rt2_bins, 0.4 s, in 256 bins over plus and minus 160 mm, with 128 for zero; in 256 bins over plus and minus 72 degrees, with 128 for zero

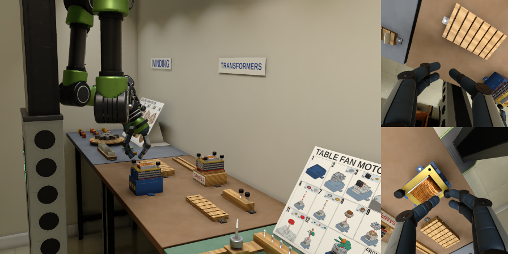R 231 28 968, -7 3 -100, -85 52 8, 17, tips 0 -18 145, 12 17 146, -12 15 145. L 305 321 1001, -5 -1 -100, 35 -94 -1, 17, tips 0 17 146, 12 -16 147, -12 -16 147. Base. Camera -216 -1375 1340, 43 88 -17, 90 -44 2

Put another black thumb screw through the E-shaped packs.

0 176 77 135 128 128 122 218 128 128 128 128 128 128 128 129 128 128 128 128 128 128 128 220 128 128 128 128 128 128 128 128 128 128 128 128
